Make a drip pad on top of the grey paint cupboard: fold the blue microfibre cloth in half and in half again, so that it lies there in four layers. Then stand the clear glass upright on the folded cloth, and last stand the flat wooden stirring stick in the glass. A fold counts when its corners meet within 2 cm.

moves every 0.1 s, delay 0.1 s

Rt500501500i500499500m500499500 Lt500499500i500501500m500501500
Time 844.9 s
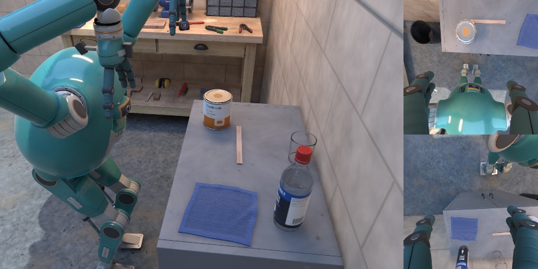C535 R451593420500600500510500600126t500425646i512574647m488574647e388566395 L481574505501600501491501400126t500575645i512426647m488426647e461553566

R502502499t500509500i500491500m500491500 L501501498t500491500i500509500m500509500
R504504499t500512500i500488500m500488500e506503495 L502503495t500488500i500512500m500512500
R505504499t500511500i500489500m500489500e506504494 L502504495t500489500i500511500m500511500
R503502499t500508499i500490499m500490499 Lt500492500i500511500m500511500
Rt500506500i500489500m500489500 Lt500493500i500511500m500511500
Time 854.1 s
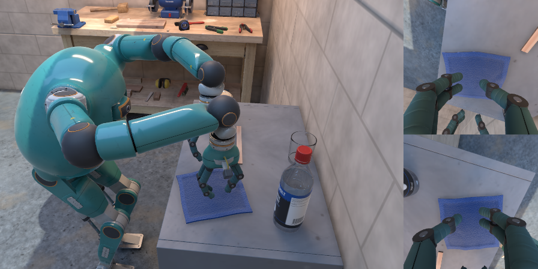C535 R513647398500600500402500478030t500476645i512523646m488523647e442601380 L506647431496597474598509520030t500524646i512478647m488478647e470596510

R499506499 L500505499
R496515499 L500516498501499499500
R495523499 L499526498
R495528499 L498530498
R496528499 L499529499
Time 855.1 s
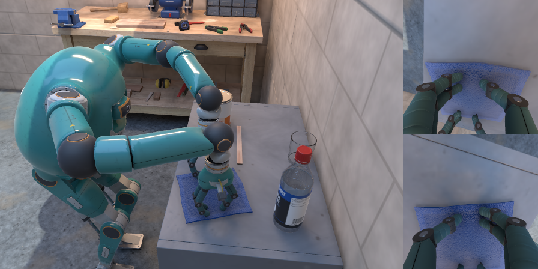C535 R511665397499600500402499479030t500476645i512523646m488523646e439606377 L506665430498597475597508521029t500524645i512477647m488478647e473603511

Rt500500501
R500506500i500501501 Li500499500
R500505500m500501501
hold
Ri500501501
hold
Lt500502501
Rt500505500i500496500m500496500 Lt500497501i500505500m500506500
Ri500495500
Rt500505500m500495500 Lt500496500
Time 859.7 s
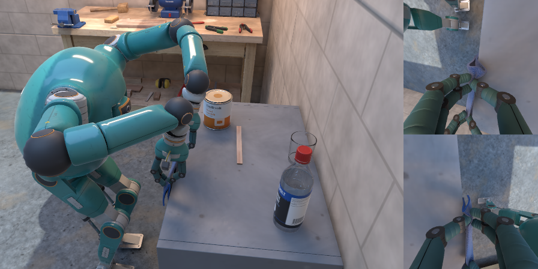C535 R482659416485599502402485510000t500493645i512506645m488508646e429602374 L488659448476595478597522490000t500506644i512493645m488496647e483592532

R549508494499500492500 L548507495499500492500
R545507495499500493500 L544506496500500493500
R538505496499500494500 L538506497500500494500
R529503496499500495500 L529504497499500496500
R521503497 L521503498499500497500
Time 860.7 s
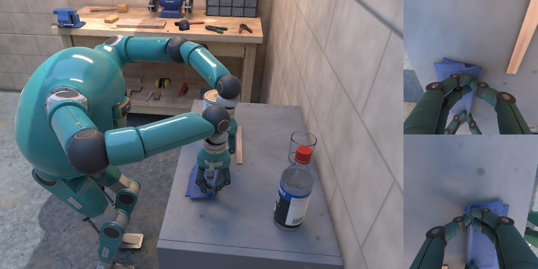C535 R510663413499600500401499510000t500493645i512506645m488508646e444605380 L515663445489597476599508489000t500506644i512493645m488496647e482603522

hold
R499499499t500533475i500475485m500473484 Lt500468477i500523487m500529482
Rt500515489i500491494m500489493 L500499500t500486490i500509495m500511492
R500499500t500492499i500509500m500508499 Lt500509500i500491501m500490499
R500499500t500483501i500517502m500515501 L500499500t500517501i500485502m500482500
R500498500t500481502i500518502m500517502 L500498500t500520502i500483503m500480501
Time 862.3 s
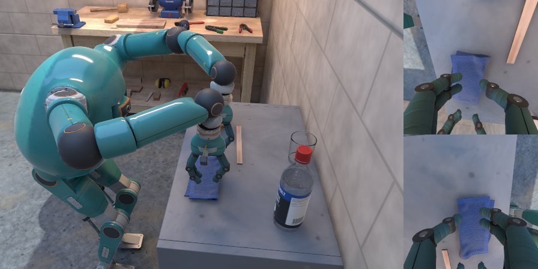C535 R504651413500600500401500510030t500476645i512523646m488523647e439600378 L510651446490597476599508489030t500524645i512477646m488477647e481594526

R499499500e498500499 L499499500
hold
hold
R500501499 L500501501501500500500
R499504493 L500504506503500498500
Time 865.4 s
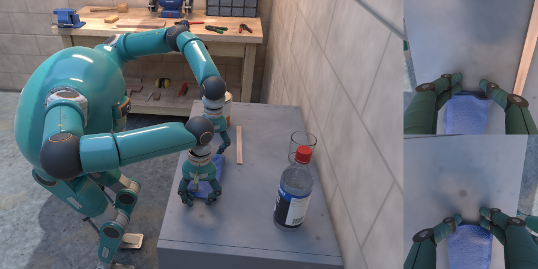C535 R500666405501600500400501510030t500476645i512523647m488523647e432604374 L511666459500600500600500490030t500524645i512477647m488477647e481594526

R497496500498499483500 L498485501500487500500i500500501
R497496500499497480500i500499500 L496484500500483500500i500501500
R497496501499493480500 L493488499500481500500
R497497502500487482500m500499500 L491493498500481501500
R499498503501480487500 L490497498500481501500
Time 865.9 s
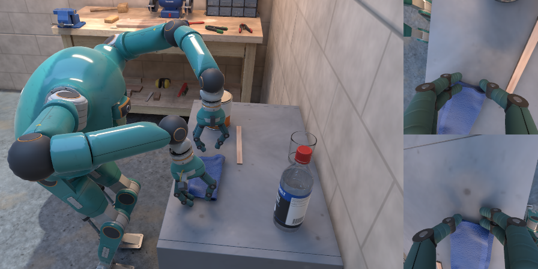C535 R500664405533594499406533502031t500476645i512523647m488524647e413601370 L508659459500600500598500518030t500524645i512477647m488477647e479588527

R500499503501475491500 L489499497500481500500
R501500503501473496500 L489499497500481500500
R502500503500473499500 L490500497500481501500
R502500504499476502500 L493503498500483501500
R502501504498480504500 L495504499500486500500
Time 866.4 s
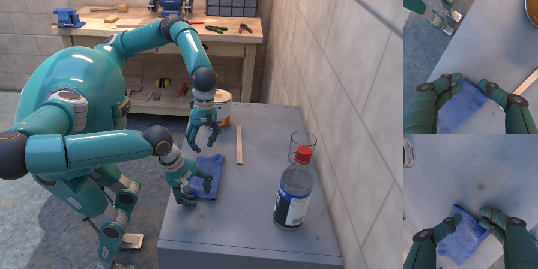C535 R500663407540590517417543465030t500476645i512523647m488523647e408600370 L503659458500600500587500549030t500524645i512477647m488477647e477585526

R502501503497486505500 L496505499500490500500
R501501502497491505500 L498506499500493500500
R501501501498495503500
L500502501500499500500
hold
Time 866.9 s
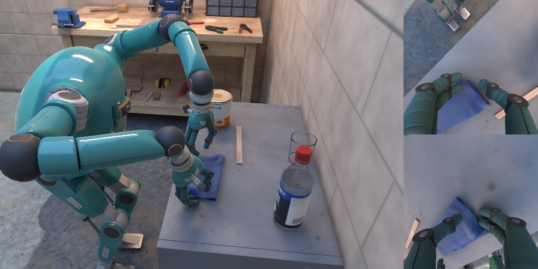C535 R501664409529593522425536444030t500476645i512523647m488523647e414602370 L501661457500600500578500563030t500524645i512477647m488477647e476585525

hold
R500500500499501501500
R501501501496501505500 L500503500
R502502502494501509500 L500506500
R503503502492501511500 L501508500
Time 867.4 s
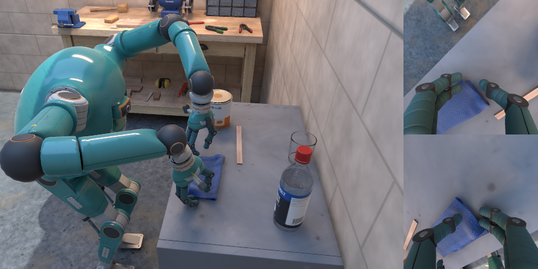C535 R501664409526595519424532444030t500476645i512523647m488523647e416602371 L501661458500600500577500563030t500524645i512477647m488477647e477585525

R503504502492500511500 L500508500
R502503502494500509500 L500507500
R501503501495500507500 L500505500
R501503500496500504500m500501500 L500504499
R501502500498500502500 L500504500
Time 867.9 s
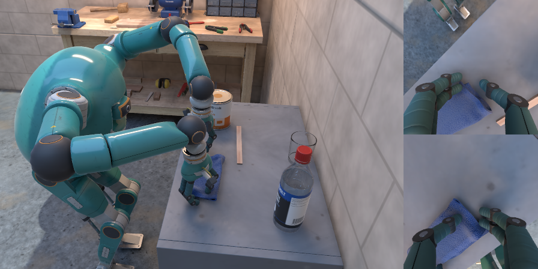C535 R501665410508599506420510441030t500476645i512523647m488522647e430605373 L501665458500600500577500563030t500524645i512477647m488477647e477587525

R500501500t500500501 L500503500
R500502500500500501500
L500502501
L501502502
L502502504m500498501
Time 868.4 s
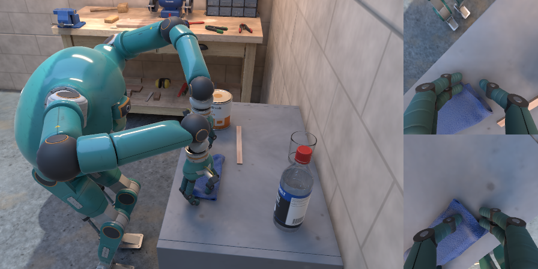C535 R502665410507600505420508441030t500476646i512523647m488523647e431605374 L501666458500600500577500563030t500524645i512477647m488478646e477587525

L503502505
R500501500 L503502506
Rt500499500 L503502506
R500502500 L502502505
L502502504m500501501
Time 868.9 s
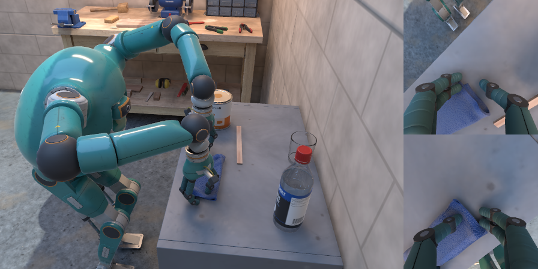C535 R502665410507600505420508441030t500476646i512523647m488523647e431605374 L502666460500600499577501563031t500524645i512477647m488476647e478586527

hold
L501502502
Lm500503500
hold
R500500500500501500500
R499494500501505499500 L500500501m500503500
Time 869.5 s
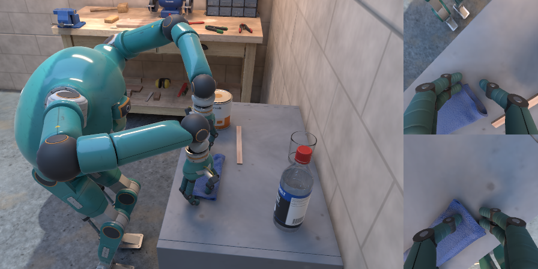C535 R502665410507600505419508441030t500476645i512523647m488523647e431605374 L503665461500600499577501563031t500524645i512477647m488476647e479586528

R497488501501509497500 L500497501
R494488502502513494500 L500494502
R491491504503516491500 L499492502
R490494504504516491500 L498492503m500500499
R490497504504515491500 L498495505m500499500
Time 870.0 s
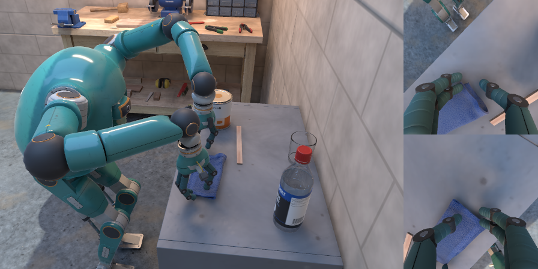C535 R499661411516599506411517458030t500476646i512523647m488523647e424603372 L503663461500600500577500563030t500524645i512477647m488478647e478584529

R493498503504511493500 L499497505501500500500
R495498502503508495500 L499498503
Lm500499500
hold
hold
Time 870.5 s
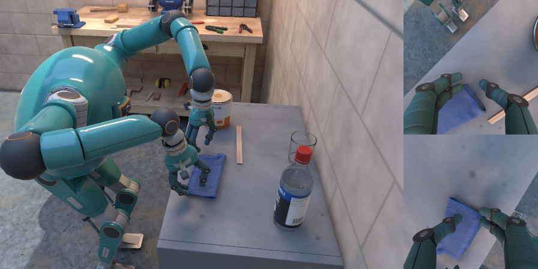C535 R496659412528596507407529476031t500476646i512523647m488523647e415601371 L502661463500600501577499563030t500524645i512477647m488477647e478582530

R500501501 L500501500
R499503501 L500503499
R499506502 L501506498
R499508502 L501507498
R499508502 L501507498
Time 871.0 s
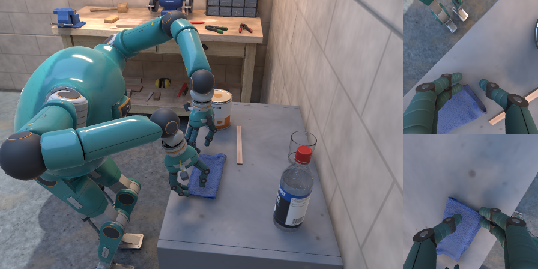C535 R496661412528596507407529476031t500476646i512523647m488523647e415601371 L502663463500600501577499563030t500524645i512477647m488477647e478583529

R500506501 L501506499
R500505501 L500505500
R500504500 L500504500
R500503500 L500504500
R501503500 L500503500
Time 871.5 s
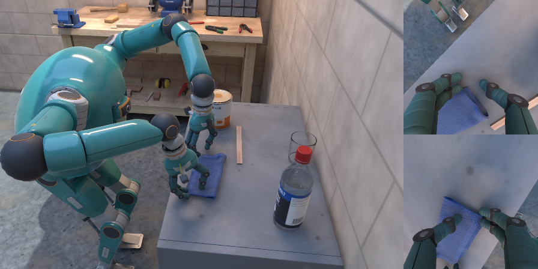C535 R496664413528596507407529476030t500476646i512523647m488523647e415602371 L502666462500600501577500563030t500524645i512477647m488477647e479585529

R501503500 L500503500
L501503501
L502502502
L502502504
L503502505
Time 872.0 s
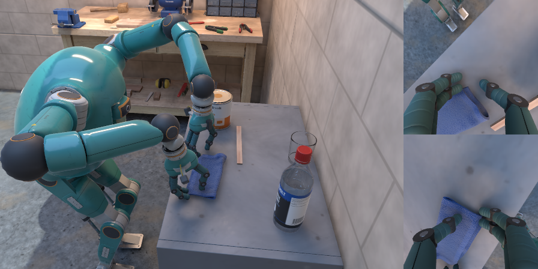C535 R496664413528596507407529476030t500476646i512523647m488522646e416602371 L502666462500600500577500563030t500524645i512477647m488477646e479585529

Rm500502501 L503502505m500499501
Rm500503501 L503502505
L503502504
Rm500503502 L502502503
Lm500501500
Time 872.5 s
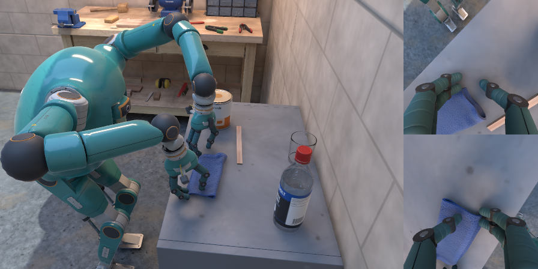C535 R496664413528596507407529476030t500476646i512523647m488522646e416602371 L503666464500600500578500563031t500524645i512477647m488475647e479585531

Rm500504502
Lm500502500
hold
R500500499m500505501 Lm500503499
R500496500
R499492500498501500500 Lm500503499
R498490502495501499500
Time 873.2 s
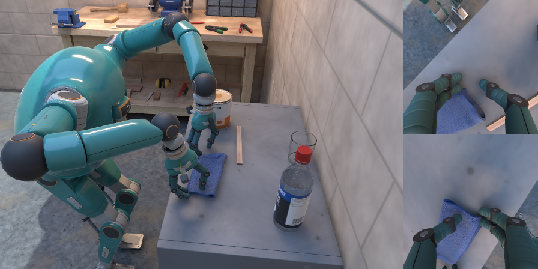C535 R496663413528596507407529476031t500476646i512523647m488525647e416602371 L504666464500600500577500563030t500524645i512477647m488477646e480585531

R496490504492501499500m500499500 Lm500502500
R496493504492501500500m500497499
R497497503494501500500 Lm500501501
R499499502 Lm500500501
hold
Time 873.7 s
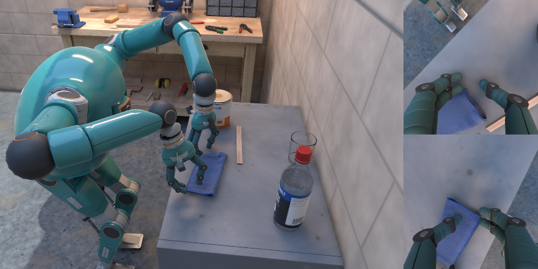C535 R494660414529596495407527475031t500476646i512523647m488524647e418601371 L504666464500600501577500563030t500524645i512477647m488479646e479585531

Lm500499501
hold
Lm500498501
R499503503500500501500
R498506505
R499507505 Lm500497501
R501506503
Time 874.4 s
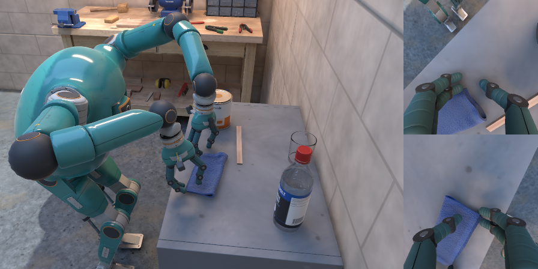C535 R493661416528596495407526475031t500476646i512523647m488523646e419602371 L504666465500600501577500563030t500524645i512477647m488478646e479585531

R503504501
R504502499 Lm500497501
R503501498
R503501498 Lm500496501
hold
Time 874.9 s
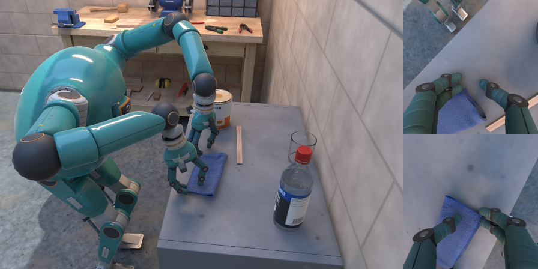C535 R495662416528596495407526475031t500476646i512523647m488523646e421602371 L504666465500600501577500563030t500524645i512477647m488478646e479585531

R501500500
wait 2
R500501500 Lm500496502
R500502500
R500504500
R500504499
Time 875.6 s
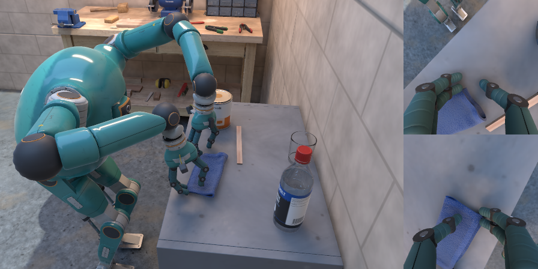C535 R495663416528596495407526475031t500476646i512523647m488523646e421603371 L504666465500600501577500563030t500524645i512477647m488478647e479585531

R500503499 Lm500495501
R500502499
R500502500
R500502499
R499502498499499500500m500501501
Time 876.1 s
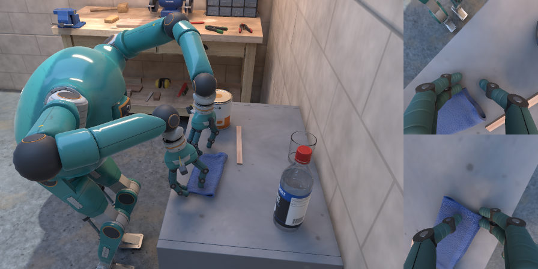C535 R495664416528596495407526475030t500476646i512523647m488522646e421603371 L504666465500600501577500563031t500524645i512477647m488477647e479585531

R499501496
R499501496
R499501496m500504502
R499502497 Lm500497501
R499502497m500505502
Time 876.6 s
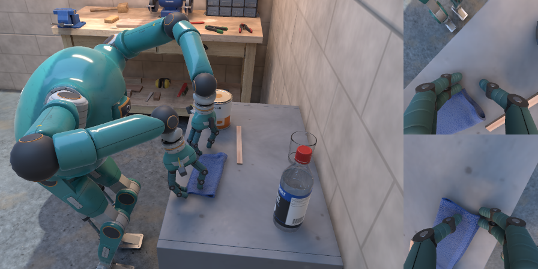C535 R494664414528596494407526474029t500476646i512523647m488520646e420603371 L504666465500600500577500563031t500524645i512477647m488476647e480585531

Rm500506502 Lm500498501
hold
Rm500507502
Rm500508502
Lm500498501
Rm500509502
R500502498m500509502 Lm500499501
R499499497501500499500m500510502 L500499500
R498493497502501495500 L499493500
R496490499502501493500 L496491500
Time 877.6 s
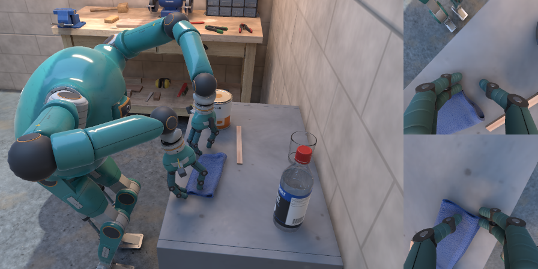C535 R494664413528596495407526474030t500476646i512523647m488523647e418602371 L504666465500600501577500563031t500524645i512477647m488476647e479585531

R492493502502500492500 L492494500m500501500
R492499504501499494500m500496499 L491501501m500502499
R494505503m500494499 L493507500
R498507502500500499500m500494499 L498508499
R502505501 L501506499
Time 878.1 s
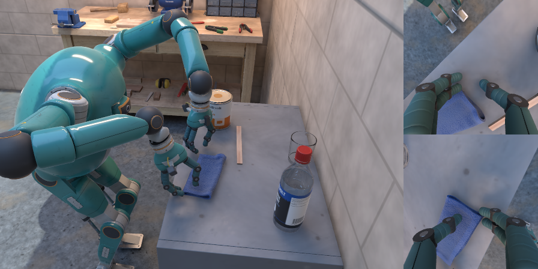C535 R491662414538592497410537475032t500476646i512523647m488526647e410600370 L500665465500600501577499563030t500524645i512477647m488477647e479583531

R504502499 L504503499
R505501498 L507501498
R506501498 L509500498
R506500498 L508500498
R504500498 L505500499
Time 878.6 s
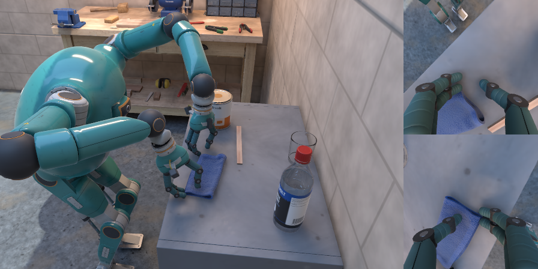C535 R493663414539592497410537475031t500476646i512523647m488524647e411601370 L503666464500600501577500563030t500524645i512477647m488477647e479585530

L502500499
R499499501 L499499500
R496496501 L496497501
R494490500 L494491504
R494484499 L493483507
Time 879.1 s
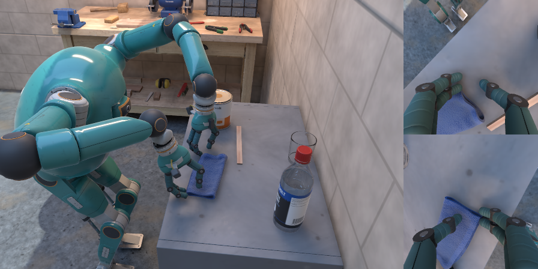C535 R493662413539592497410537475031t500476646i512523647m488524647e410600370 L503665464500600501577500563030t500524645i512477647m488477647e479584531

R496484500 L494483507
R498492500 L497491504
hold
hold
hold
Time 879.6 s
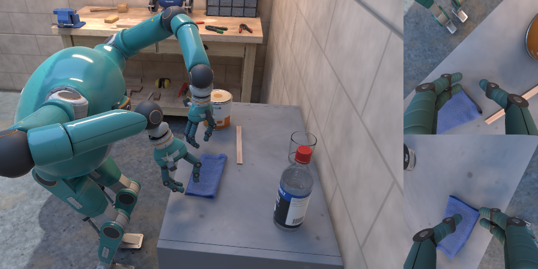C535 R492657413539592497411537475031t500476646i512523647m488524647e409599371 L501660466500600501577499563030t500524645i512477647m488477647e478580533

R501491502502504501500t500498500i500503500m500502500 L498489503
R503483504505510502500 L494477508
R506484507507518503500i500502500 L485470520
R508489510509524504500 L475470532
R509493512510527505500 L469470539499500500500e496475548
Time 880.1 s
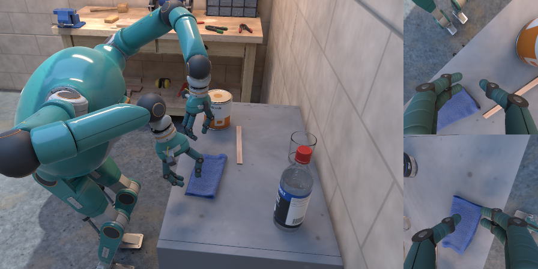C535 R493652415536593498407536491035t500474646i512525647m488525647e412600371 L498652470500600501577499563030t500524645i512477647m488477647e476574539

R510495512510529505500 L468472541e505490554
R510497512510530505500 L471474539e506498550
R510498511509530505500 L474477535e503501542
R509498511508530505500e524500507 L477481529e501502533
R509498511508531505500 L482485523e502504526
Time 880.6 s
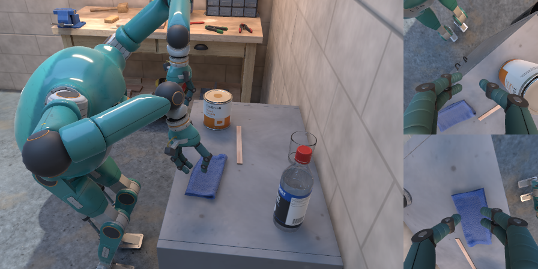C535 R498649421526597498414524546035t500474646i512525647m488525647e426602373 L482637491501600499578500563030t500524645i512477647m488477647e476567564

R510497512507531505500 L487488517e501503518
R510499512507531506500 L491493512
R510498511506532506500 L495496506
R509498511505532505500
R509498512504531505500
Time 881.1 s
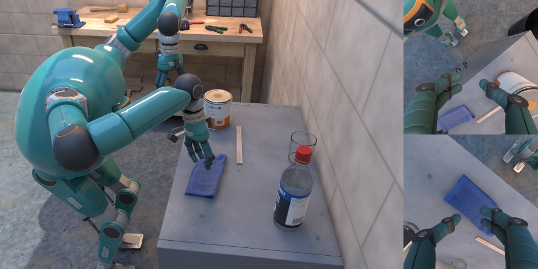C535 R502648427514599499453508588035t500474646i512525647m488526647e439602378 L475632499501600500577500563030t500524645i512477647m488477647e476568574

R509498511504531506500
R509498511503529505500
R508499510502526505500
R507499508501523504500e512495510
R505499507501519503500e509496508
